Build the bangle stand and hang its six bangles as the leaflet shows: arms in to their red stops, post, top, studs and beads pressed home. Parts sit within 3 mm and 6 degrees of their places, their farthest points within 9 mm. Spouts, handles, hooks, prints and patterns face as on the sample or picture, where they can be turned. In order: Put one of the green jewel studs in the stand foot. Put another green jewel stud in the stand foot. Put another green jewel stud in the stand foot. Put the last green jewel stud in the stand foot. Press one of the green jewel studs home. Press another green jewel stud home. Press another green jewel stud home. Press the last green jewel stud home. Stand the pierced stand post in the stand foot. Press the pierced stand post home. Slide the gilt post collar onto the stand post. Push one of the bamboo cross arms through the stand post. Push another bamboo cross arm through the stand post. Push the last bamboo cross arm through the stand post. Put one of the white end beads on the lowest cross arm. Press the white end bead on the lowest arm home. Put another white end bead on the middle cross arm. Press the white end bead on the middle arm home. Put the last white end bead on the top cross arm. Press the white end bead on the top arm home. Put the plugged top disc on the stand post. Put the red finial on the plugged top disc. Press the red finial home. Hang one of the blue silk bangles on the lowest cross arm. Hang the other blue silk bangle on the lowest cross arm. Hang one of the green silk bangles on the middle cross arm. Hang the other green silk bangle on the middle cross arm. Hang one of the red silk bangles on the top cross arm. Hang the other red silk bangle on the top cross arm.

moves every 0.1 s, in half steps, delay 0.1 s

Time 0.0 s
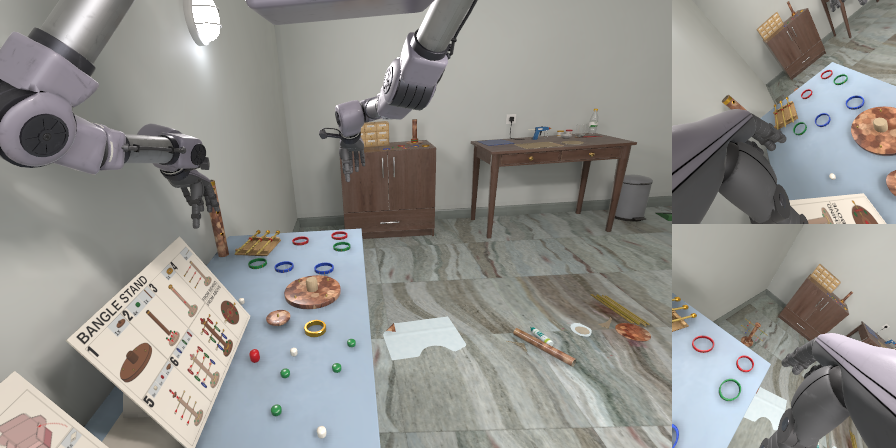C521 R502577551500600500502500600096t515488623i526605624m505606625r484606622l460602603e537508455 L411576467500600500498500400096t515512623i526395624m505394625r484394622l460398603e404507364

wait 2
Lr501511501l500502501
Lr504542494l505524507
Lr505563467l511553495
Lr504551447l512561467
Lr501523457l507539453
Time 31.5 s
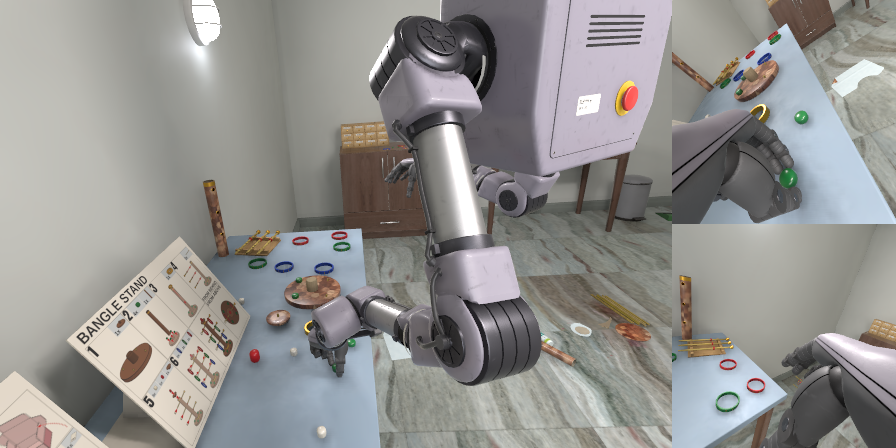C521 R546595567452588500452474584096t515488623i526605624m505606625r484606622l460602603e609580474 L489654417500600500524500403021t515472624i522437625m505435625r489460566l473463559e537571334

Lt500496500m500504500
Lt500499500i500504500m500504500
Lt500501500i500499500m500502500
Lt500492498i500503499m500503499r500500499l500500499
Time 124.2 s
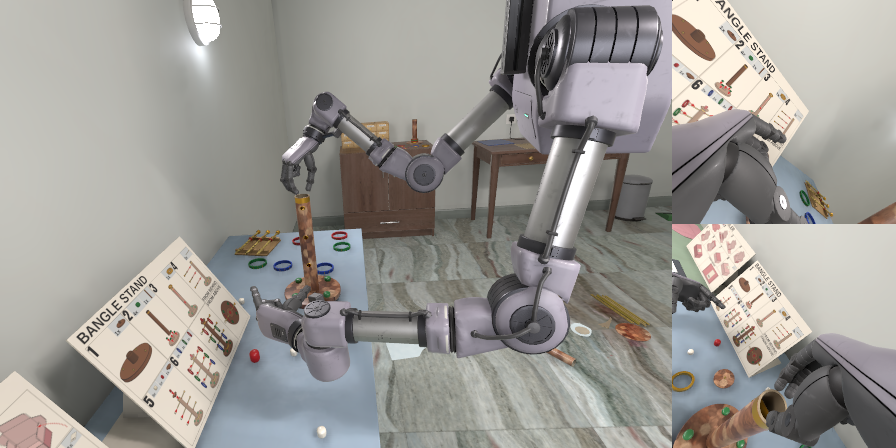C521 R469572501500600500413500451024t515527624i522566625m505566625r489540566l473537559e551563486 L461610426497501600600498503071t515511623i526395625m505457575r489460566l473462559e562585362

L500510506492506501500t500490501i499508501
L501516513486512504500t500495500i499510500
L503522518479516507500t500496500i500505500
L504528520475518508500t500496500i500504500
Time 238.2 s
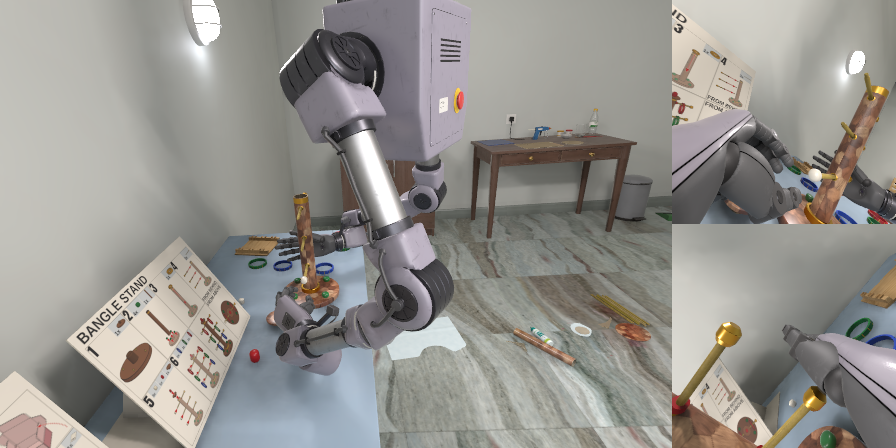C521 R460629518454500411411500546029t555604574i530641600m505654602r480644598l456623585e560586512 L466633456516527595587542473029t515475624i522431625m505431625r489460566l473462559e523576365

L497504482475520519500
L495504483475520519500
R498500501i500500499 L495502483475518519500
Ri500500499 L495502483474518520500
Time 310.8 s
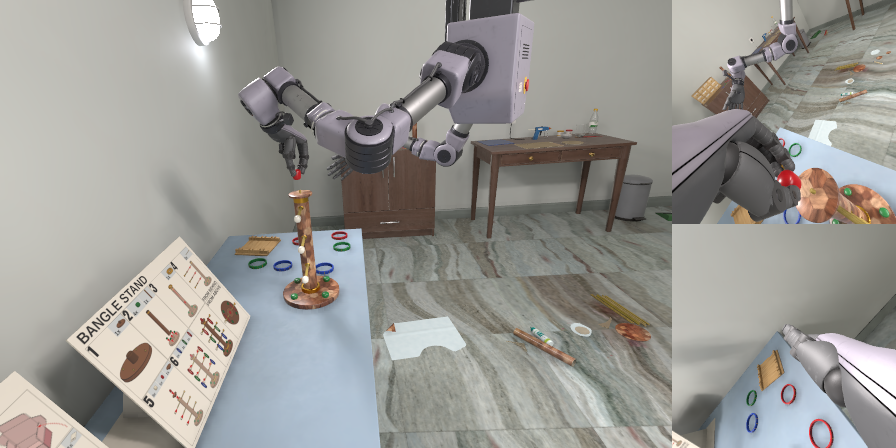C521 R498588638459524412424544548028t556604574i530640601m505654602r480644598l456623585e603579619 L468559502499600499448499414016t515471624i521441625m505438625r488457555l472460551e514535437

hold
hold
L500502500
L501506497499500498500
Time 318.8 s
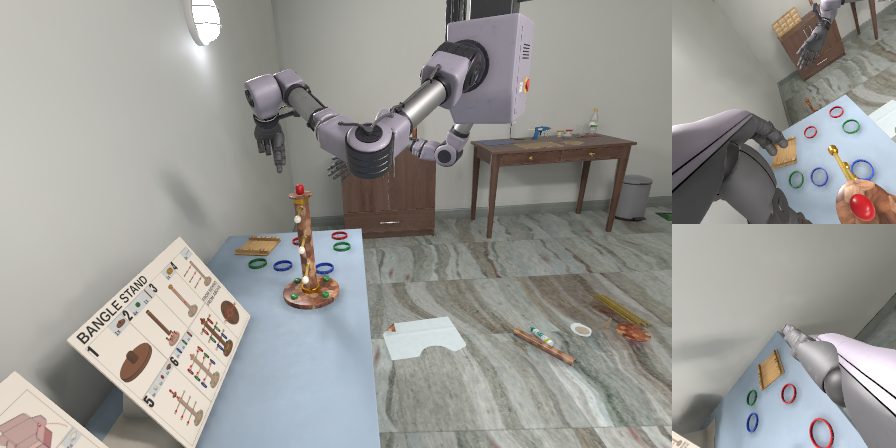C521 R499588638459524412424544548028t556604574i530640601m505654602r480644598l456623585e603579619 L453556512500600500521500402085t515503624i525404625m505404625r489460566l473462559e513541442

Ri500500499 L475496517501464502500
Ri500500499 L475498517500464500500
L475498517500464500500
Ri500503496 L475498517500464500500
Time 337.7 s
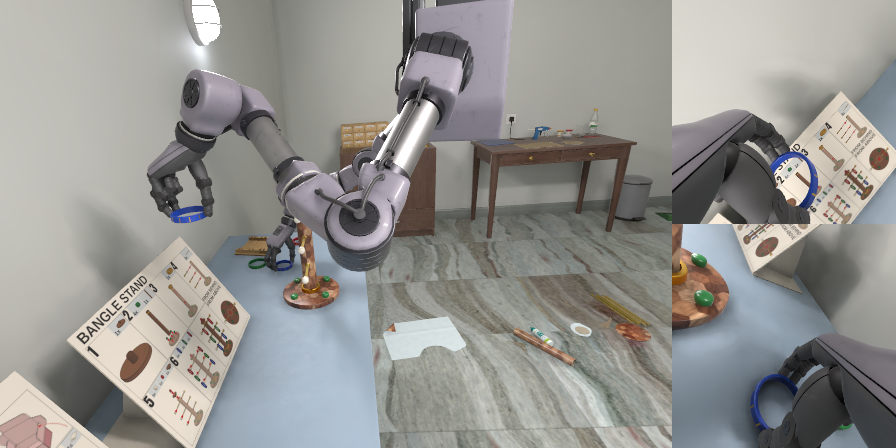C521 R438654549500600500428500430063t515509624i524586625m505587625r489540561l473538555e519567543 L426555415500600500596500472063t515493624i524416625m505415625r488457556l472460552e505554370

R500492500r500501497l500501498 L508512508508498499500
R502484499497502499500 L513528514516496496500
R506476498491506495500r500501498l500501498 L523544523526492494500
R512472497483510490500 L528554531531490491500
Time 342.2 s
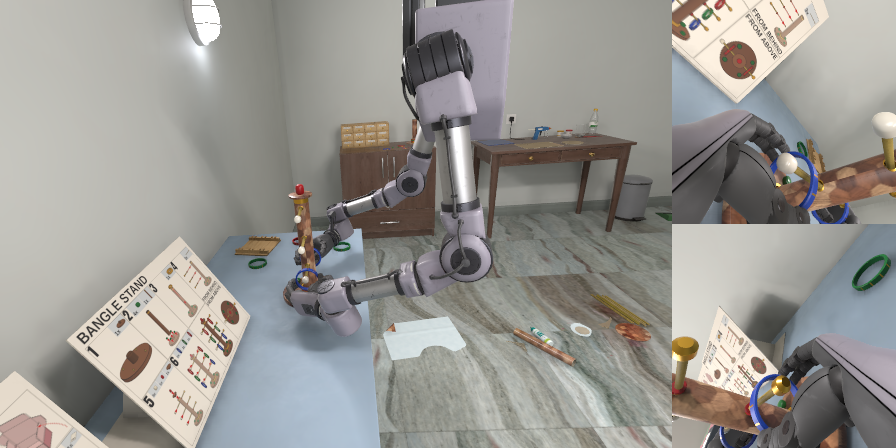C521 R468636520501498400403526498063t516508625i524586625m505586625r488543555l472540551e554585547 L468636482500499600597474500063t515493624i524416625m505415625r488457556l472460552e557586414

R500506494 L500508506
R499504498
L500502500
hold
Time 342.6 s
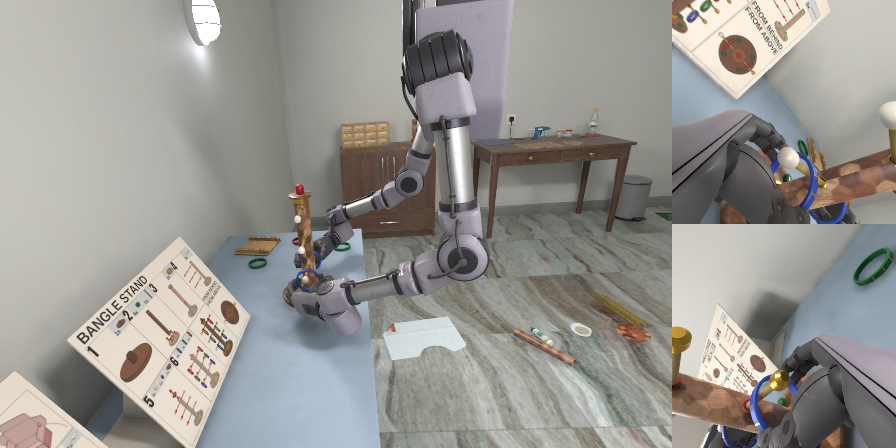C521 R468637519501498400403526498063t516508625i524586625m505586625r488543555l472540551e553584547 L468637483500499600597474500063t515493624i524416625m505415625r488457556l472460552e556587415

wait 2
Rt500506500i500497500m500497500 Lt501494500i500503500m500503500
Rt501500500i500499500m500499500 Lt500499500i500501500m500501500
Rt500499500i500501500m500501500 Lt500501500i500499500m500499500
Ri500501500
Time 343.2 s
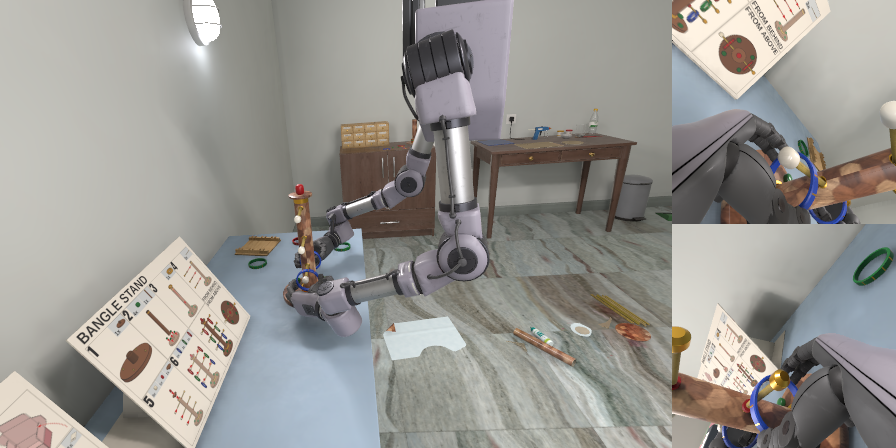C521 R468637519501498400403526498065t516507625i524586625m505587625r488543555l472540551e553584547 L468637483500499600597474500065t515495624i524415625m505415625r488457556l472460552e556587415

Rt499500500i500502500m500502500 Lt500501500i500499500m500499500
Rt500499500 Li500498500m500498500
Rt500495500i500504500m500505500r500500501 Lt500505500i500495500m500495500
Rm500504500r500498505l500499504 Lt500504500i501495500m500495500r500502504l500502503
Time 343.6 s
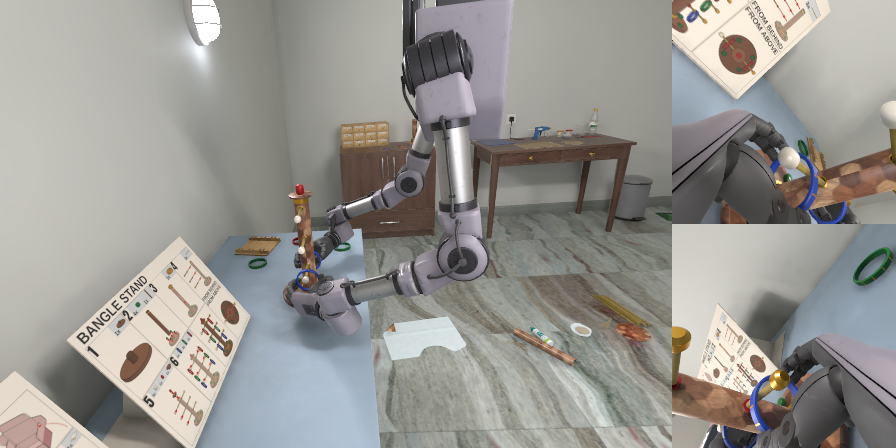C521 R468637519501498400403526498068t516506625i524588625m505589625r488543555l472540551e553584547 L468637483500499600597474500068t515496624i524413625m505413625r488457556l472460552e556587415

Rt499497500r500497506 Lt500502500r500501505l501502505
Rr500498507l500499504 Li500498500r500501505l501502506
Ri500501500r500499506l500499504 Lr500501506
Rr500500504l500499504 Ll500500503
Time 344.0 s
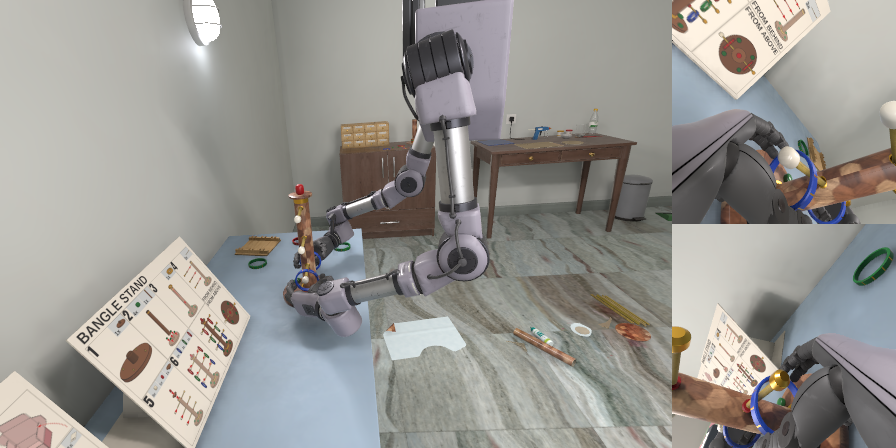C521 R468637519501498400403526498075t515502625i525591625m505592625r489540562l473539555e553584547 L468637483500499600597474500075t515499624i525409625m505409625r488459561l473462557e556587415

Rl500499504 Lr500501504
Ll500500501
R501500502t500497500i500503500m500503500r500500501 L499500498t500503500i500497500m500497500
R500500504 L500500496
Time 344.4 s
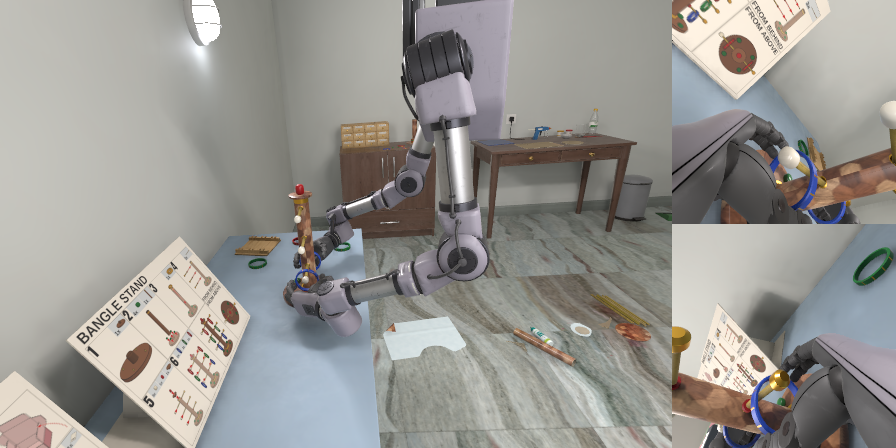C521 R468637519501498400403526498075t515502625i525592625m505592625r489540565l473538559e553584547 L468637483500499600597474500076t515499624i525408625m505409625r489460566l473462559e556587415

R500500515m500502500 L499500487m500497500
R500500530 L500500474
R499500548 L499500457
R499500564 L501500441
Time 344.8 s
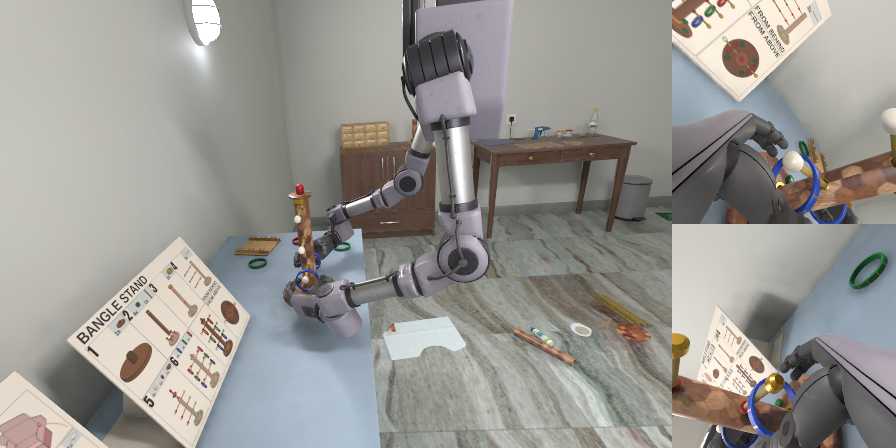C521 R468637523501498400403526498081t515499625i525594625m505595625r489540566l473538559e551583551 L468637479500499600597474500081t515502624i525406626m505405625r489460566l473462559e556586410

R496498567505498502500t500498500i500502500m500502500 L495492437499500503500t500501500i500498500m500498500
R493496560512496503500 L487480443495504504500
R488494544519496505500 L469458459491508508500
R484492535529494507500 L456436473484514513500
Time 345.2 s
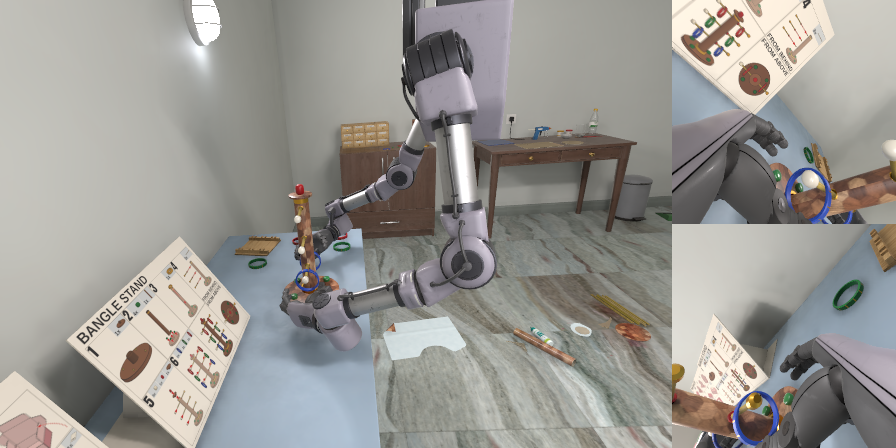C521 R467636536503504400403524498084t515497625i525596625m505596625r489540566l473538559e547580559 L466634467502502600597476498084t514502624i525404626m505404625r489460566l473462559e554583399

R483490527534492509500 L449422487479516517500
R481490521534490509500 L446420497477516518500
R481490521536490509500 L449420502477518518500
R479490522534492509500 L452424505477518518500
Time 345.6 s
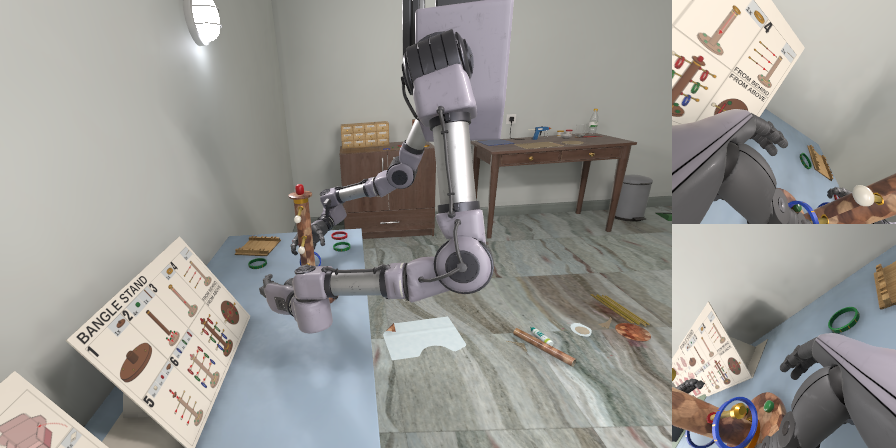C521 R463635542508529405402518497085t515497625i525596625m505597625r489540566l473538559e548580559 L456618464513518597599488489084t514503624i525404626m505403625r489460566l473462559e547581393

R481490521534492509500 L456426510477518518500
R483490520534492509500 L461430515477518518500
R483490520534492509500 L463432520477518518500
R483492520534492509500 L465432526475518519500
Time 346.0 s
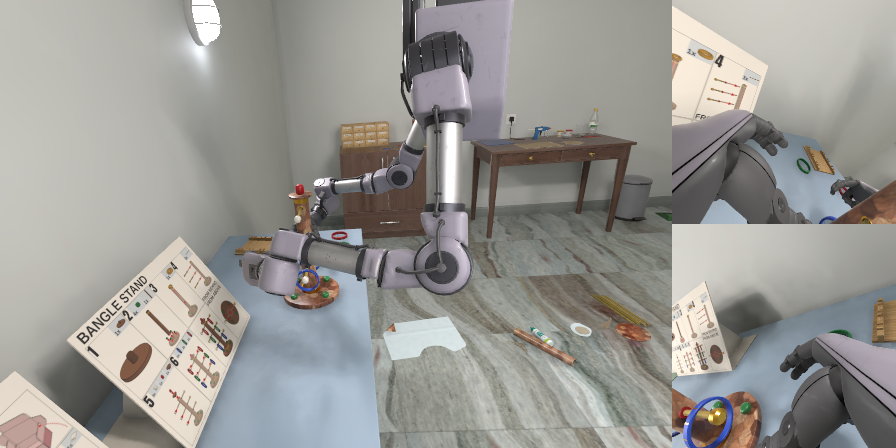C521 R459634548510553416401512495085t515497625i525596625m505597625r489540566l473538559e548580557 L447603466522537590597498477084t514503624i525404626m505403625r489460566l473462559e537582394

R483492520534490509500 L469438530477518518500
R483492520536490509500 L473438538478518520500
R481490521536492509500 L476442541477518518500
R483492520537492510500 L481446543477516518500
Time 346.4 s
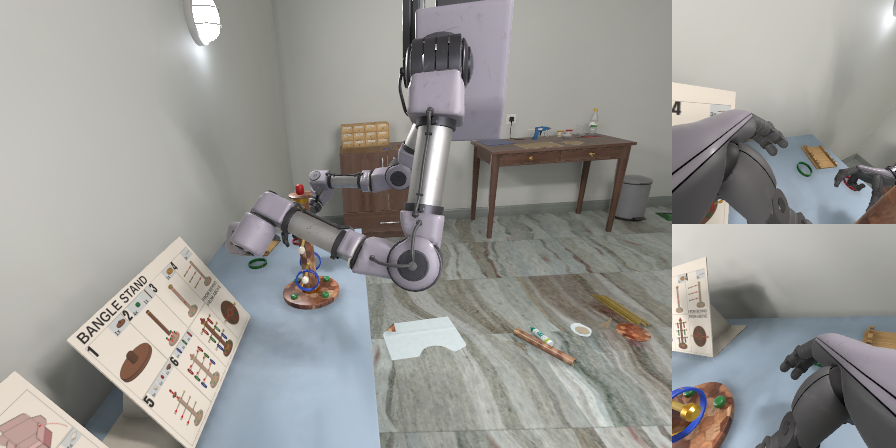C521 R455633553511574433401507491085t515497625i525596625m505597625r489540566l473538559e546581555 L441590472527556579593506464084t514503624i525404626m505403625r489460566l473462559e526583406

R484492520534492509500 L488460538482514514500
R485494517534490509500 L492474527489510509500
R484494518534490509500 L495484515493506505500
R481494517534492509500
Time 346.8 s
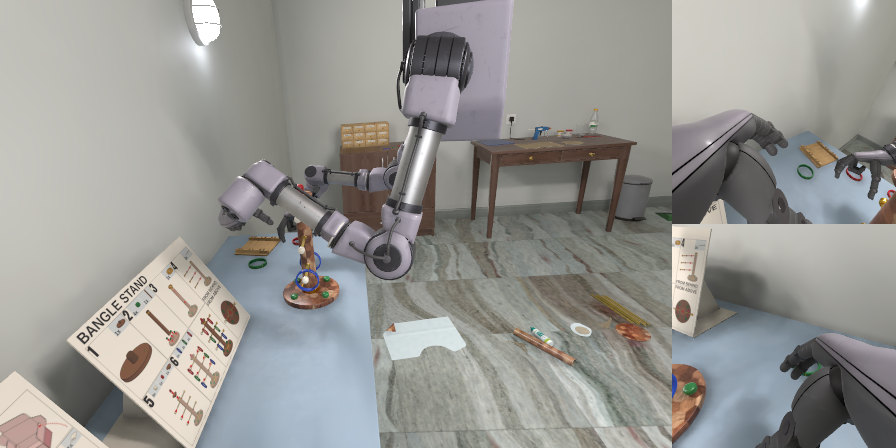C521 R452632558509589456401503486085t515497625i525596625m505597625r489540566l473538559e544581550 L438583479528567569589510455084t514503624i525404626m505403625r489460566l473462559e520584417

R482494519536492509500
R484494518536492509500
R485494517534490509500
R485496517532492508500
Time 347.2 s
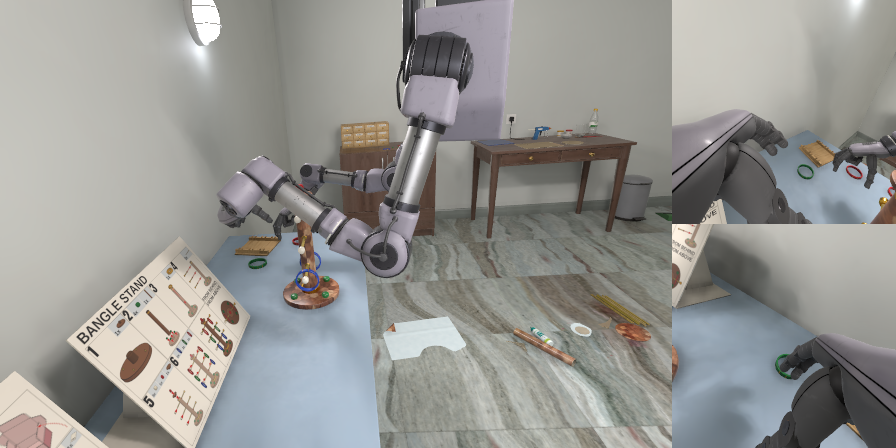C521 R448631563504598481402500480085t515497625i525596625m505597625r489540566l473538559e542581545 L438583479528567568588510454084t514503624i525404626m505403625r489460566l473462559e519584417

R487498514529494507500
R491498508521496504500
R495498504512496502500
hold
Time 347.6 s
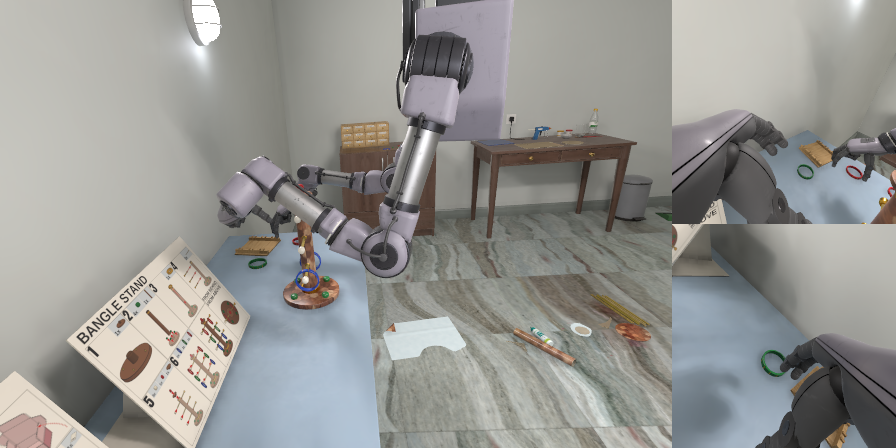C521 R445631566501600499403500476085t515497625i525596625m505597625r489540566l473538559e541581542 L438583479528567568588510454084t514503624i525404626m505403625r489460566l473462559e519584417

R501500502501500502500
hold
hold
B500501497
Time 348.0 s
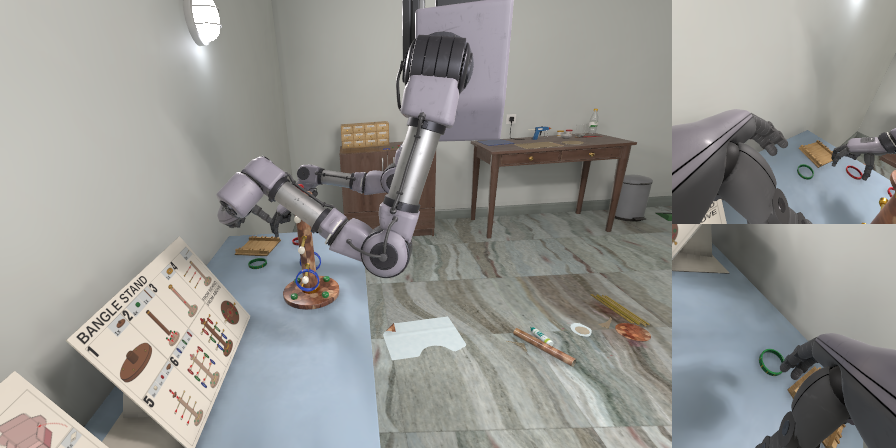C521 R445631567499600500403499476085t515497625i525596625m505597625r489540566l473538559e541581541 L438583479528567568588510454084t514503624i525404626m505403625r489460566l473462559e519584417

B501506489
B503514478
B505521467
B506528456
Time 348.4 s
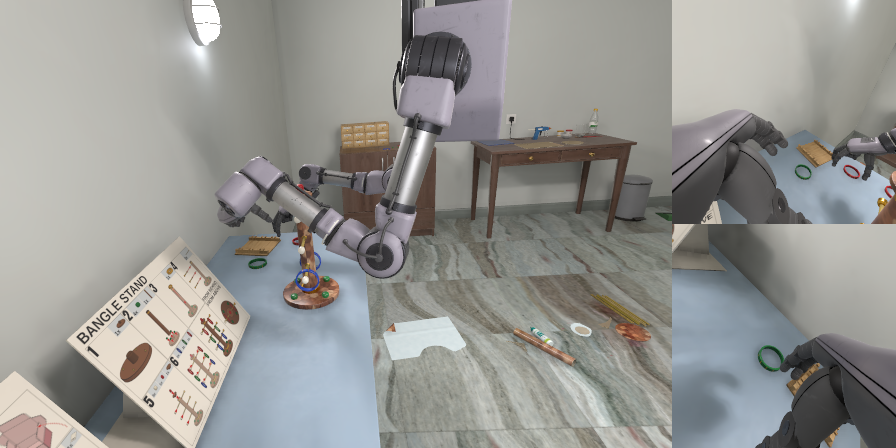C521 R448631569500600500402500480085t515497625i525596625m505597625r489540566l473538559e543581538 L436583482531567567586510450084t514503624i525404626m505403625r489460566l473462559e513584415

R497500499 B507533447
B509539438
B511543431
B512546426
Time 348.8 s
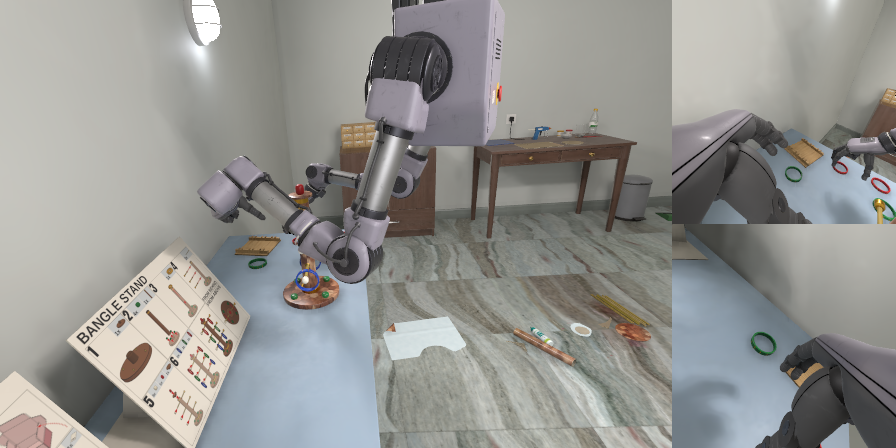C521 R456631574499600500400499497085t515497625i525596625m505597625r489540566l473538559e545581528 L431583490542567561577510437084t514503624i525404626m505403625r489460566l473462559e495584412

B513548422
R500500500 B513549421
B512548421
B512547424
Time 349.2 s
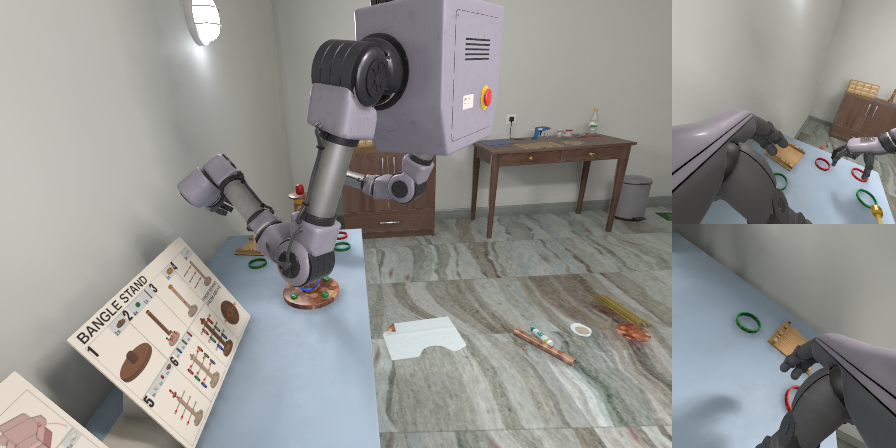C521 R470631580499600500402499520085t515497625i525596625m505597625r489540566l473538559e546581514 L426583504555567549560510420084t514503624i525404626m505403625r489460566l473462559e470584414

B512545427
B511542432
B509537441
B507533447
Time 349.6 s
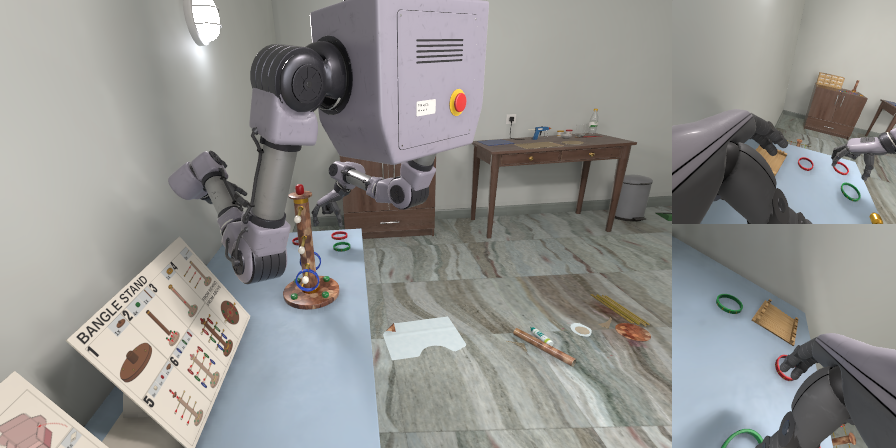C521 R483631582499600500408499540085t515497625i525596625m505597625r489540566l473538559e544581502 L424583518564567537542510410084t514503624i525404626m505403625r489460566l473462559e448584419

B506526458
B504520468
B503513479
B501505491
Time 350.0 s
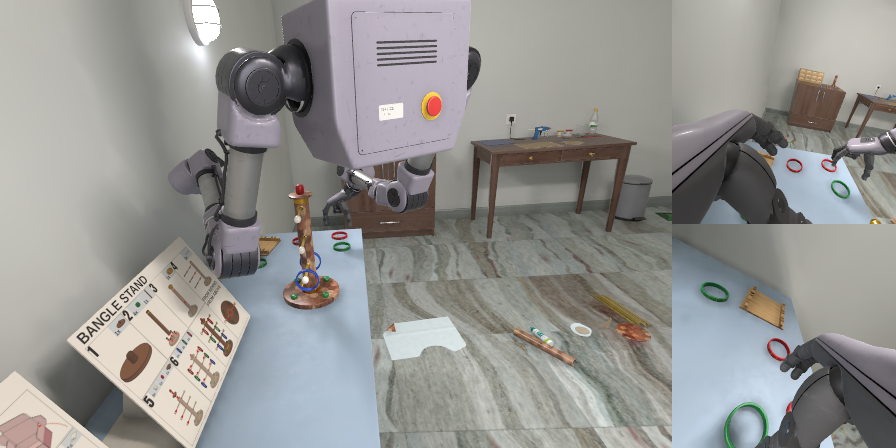C521 R491631582499600500414499551085t515497625i525596625m505597625r489540566l473538559e542581497 L424582525568567529531510405084t514503624i525404626m505403625r489460566l473462559e438584424

hold
hold
hold
hold
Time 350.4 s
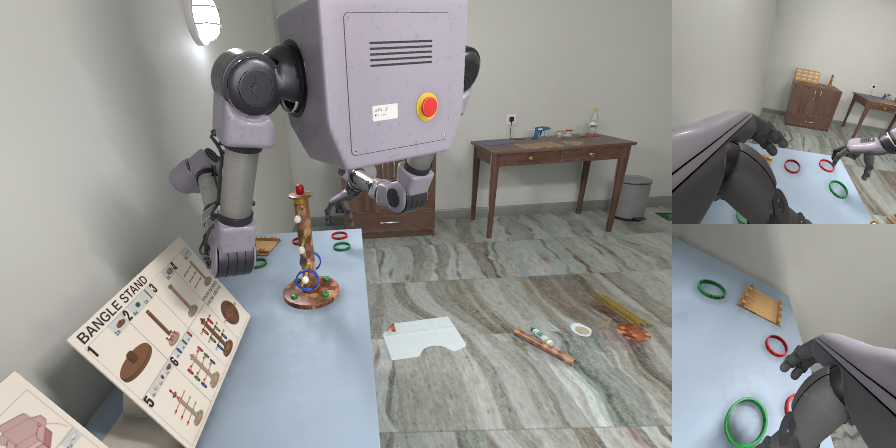C521 R492631582500600500414500551085t515497625i525596625m505597625r489540566l473538559e542581497 L425583525568567528530510405084t514503624i525404626m505403625r489460566l473462559e438584424

hold
hold
R500504500 L500504500
R500516500e500516500 L500516500e500516500
R500532500e500534500 L500534500e500534500
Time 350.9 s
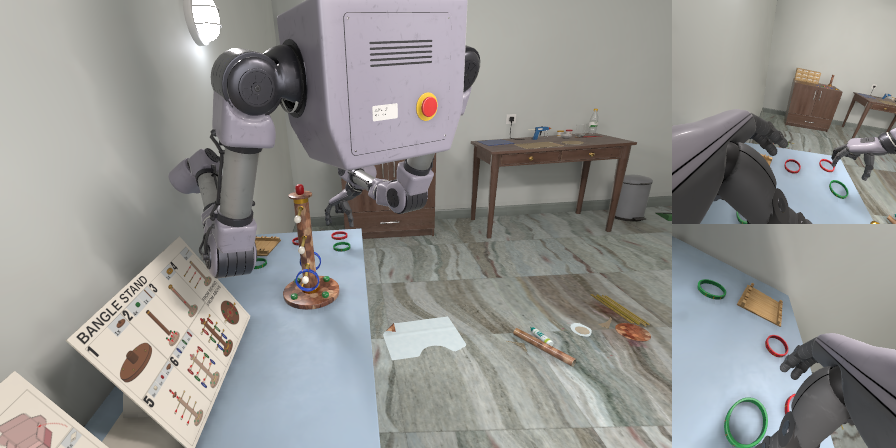C521 R491631582499600500414499551085t515497625i525596625m505597625r489540566l473538559e542582497 L425583526568567528530510405084t514503624i525404626m505403625r489460566l473462559e439585424

R502544499e500544500 L500544500e500544500
R500544500e500544500 L500544500e500544500
R500536500e500542500 L500536500e498540501
R500518500e500524500 L500518500e498524501
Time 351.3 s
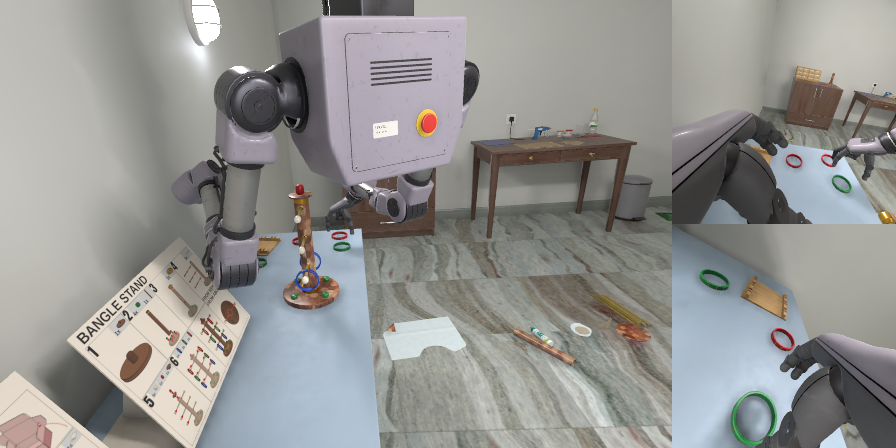C521 R492641582500600500414500551085t515497625i525596625m505597625r489540566l473538559e542591497 L425593525568567528530510405084t514503624i525404626m505403625r489460566l473462559e438594424

hold
hold
L500502500
hold
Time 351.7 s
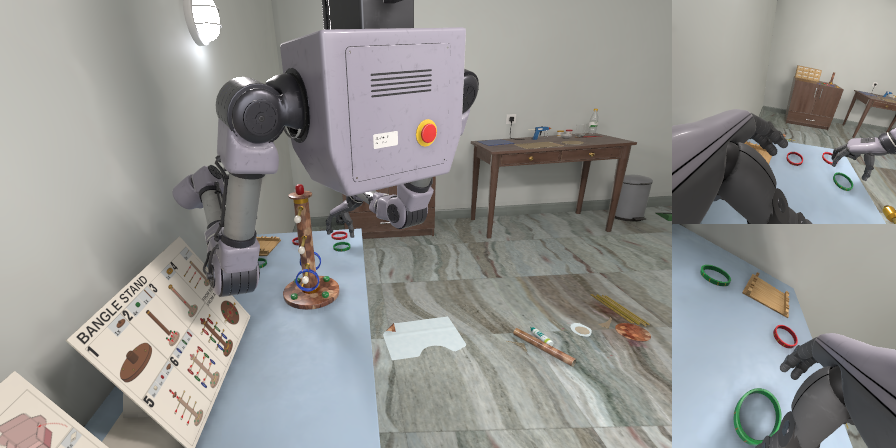C521 R492642582499600500414499551085t515497625i525596625m505597625r489540566l473538559e542592497 L425594526568567528530510405084t514503624i525404626m505403625r489460566l473462559e438595424

hold
L500506504499502503500
L498512510499504507500
L495526519499508513500
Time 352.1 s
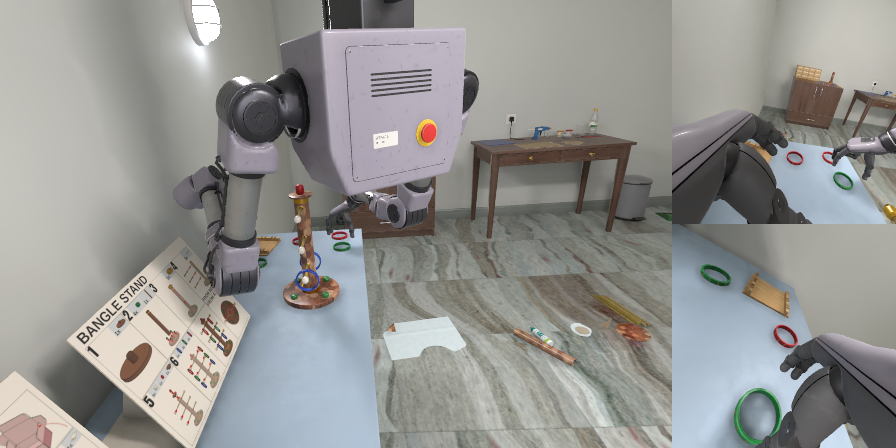C521 R492642582500600500414499551085t515497625i525596625m505597625r489540566l473538559e542592497 L424595526568568527529510405084t514503624i525404626m505403625r489460566l473462559e439595426

L491542530499514522500
L490552537496516528500
L489554540495518530500
L489558540496518532500
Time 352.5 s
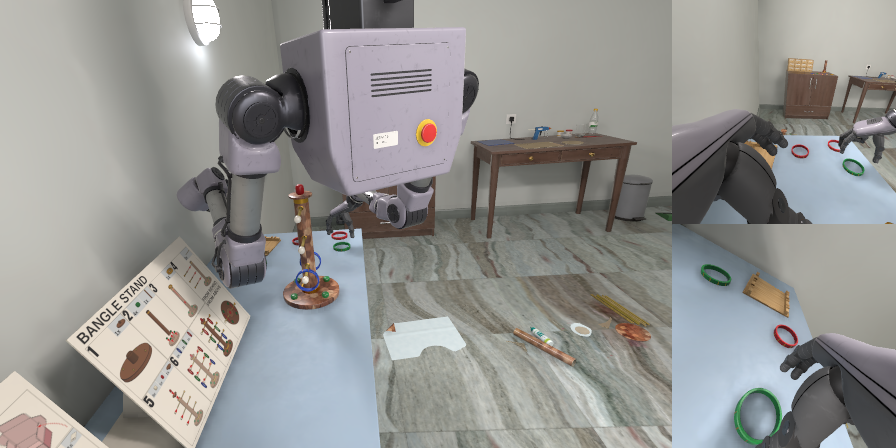C521 R492642582500600500414499551085t515497625i525596625m505597625r489540566l473538559e542592497 L422604532558579520518512402084t514503624i525404626m505403625r489460566l473462559e442593437

L489558540496518532500
L490558539495518530500
L490556539495518530500
L489556540498518531500
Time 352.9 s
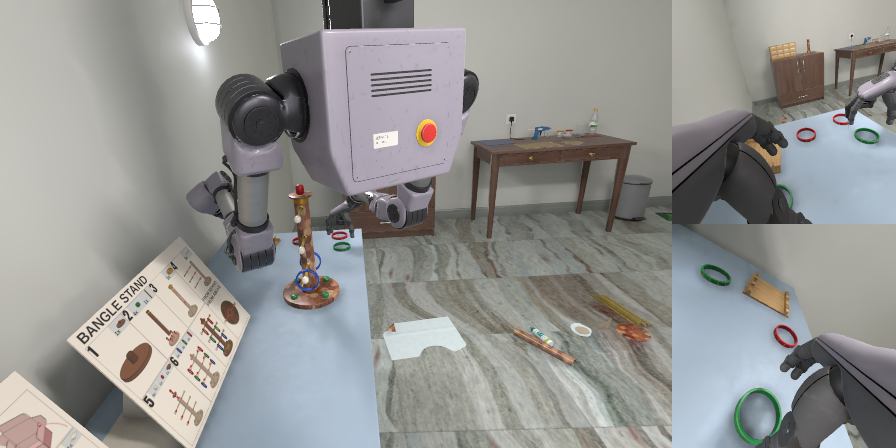C521 R492642582500600500414499551085t515497625i525596625m505597625r489540566l473538559e542592497 L419617540541591510501510401084t514503624i525404626m505403625r489460566l473462559e445590449

L489558541498518531500
L491560541496518532500
L490558539496518532500
L490556537498516531500
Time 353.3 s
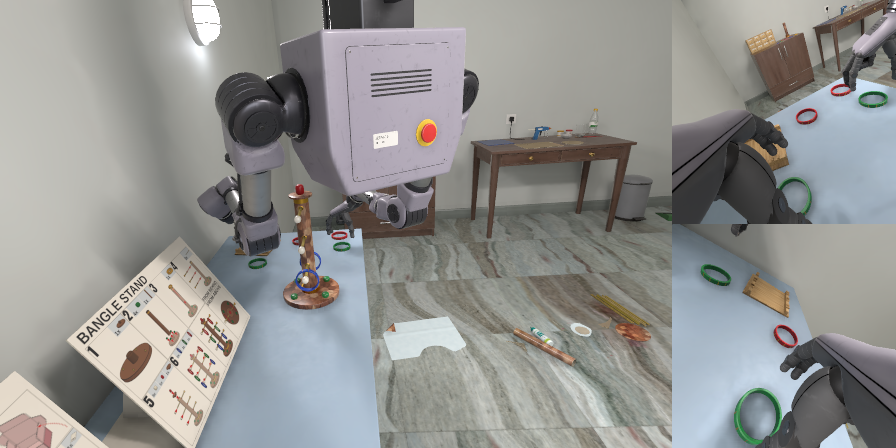C521 R492642582500600500414499551085t515497625i525596625m505597625r489540566l473538559e542592497 L416630549520598503485506401084t514503624i525404626m505403625r489460566l473462559e446584460

L491552534497516529500
L495544528497512523500
L495528519500508515500
L497514508501504508500
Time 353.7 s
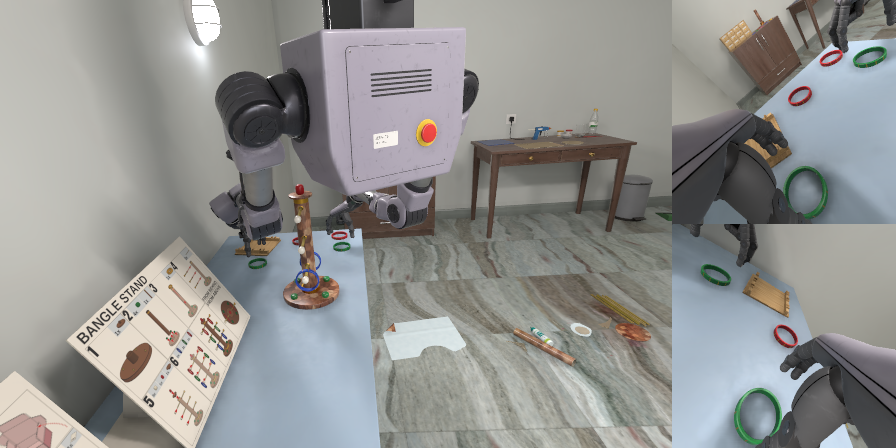C521 R492642582500600500414499551085t515497625i525596625m505597625r489540566l473538559e542592497 L414641555502600499474500404084t514503624i525404626m505403625r489460566l473462559e446579467

hold
hold
hold
R500508500 L500506500
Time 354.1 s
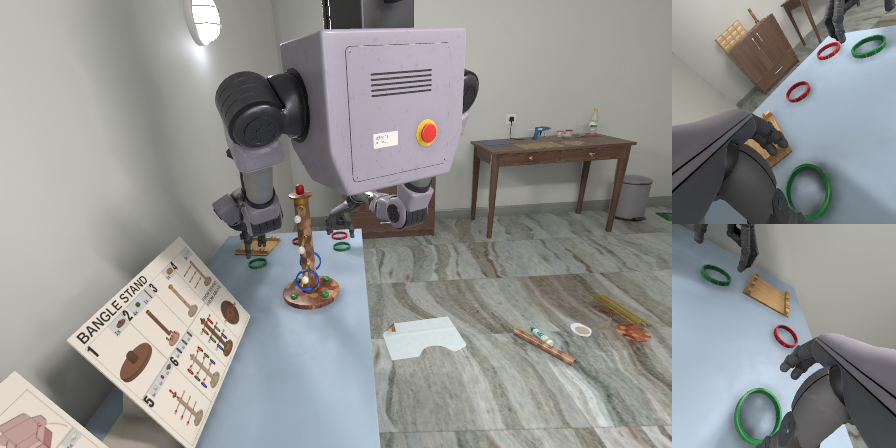C521 R492642582500600500414499551085t515497625i525596625m505597625r489540566l473538559e542592497 L413642556500600500473500404084t514503624i525404626m505403625r489460566l473462559e447578467

R499516498 L498516501
R499526498 L498528501
R499536498 L499536503
R499538498 L501536502
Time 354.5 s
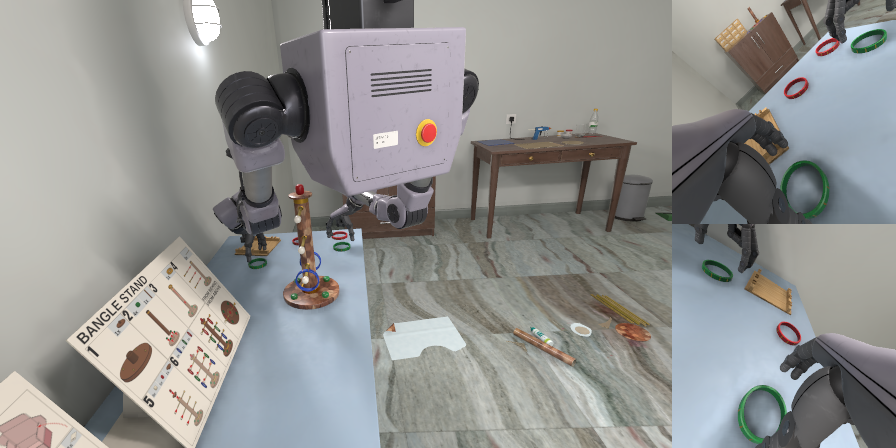C521 R491647582499600500414500551085t515497625i525596625m505597625r489540566l473538559e542592497 L413647556500600500473500404084t514503624i525404626m505403625r489460566l473462559e445577469

R500534500 L500534500
R500526500 L500526500
R500520500t500501500i500499500m500498500 L500520500t501498500i500501500m500502500
R500514500t500504500i500495500m500495500 L500514500t501495500i500505500m500505500
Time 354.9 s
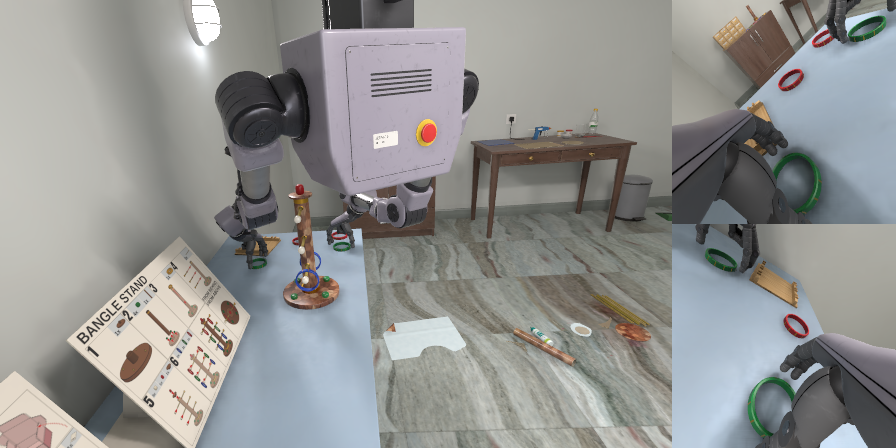C521 R491653582499600500414500551084t515497625i525596625m505596625r489540566l473538559e542592497 L413653556500600500473500404084t515502624i525404626m505404625r489460566l473462559e443574471

R500508500 L500508500
Rt500504500i500495500m500495500 Lt500495500i500504500m500505500
Rt500504500i500495500m500495500 Lt500495500i500505500m500505500
Rt500504500i500495500m500495500 Lt500495500m500505500
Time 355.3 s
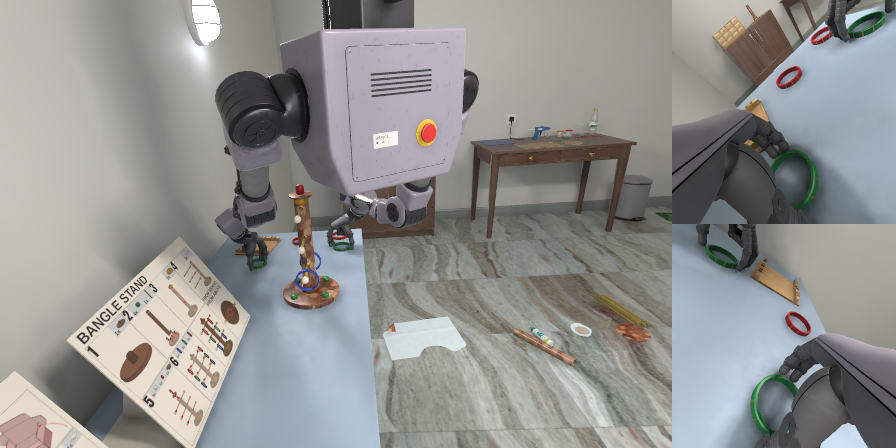C521 R491654582500600500414500551073t515502625i524590625m505590625r489540566l473538559e541592497 L413654556500600500473500404071t515496624i524410626m505410625r489460566l473462559e443574471

Rt500504500i500495500m500495500 Lt500495500i500504500m500505500
Rt500504500i500495500m500495500 Lt500495500i500505500m500505500
Rt500504500i500495500m500495500 Lt499500500m500501500
Rt500499500i500495500m500499500 Li500500499m500499500
Rt500503500i500499500m500499500 Lt500495500i500501500m500502500
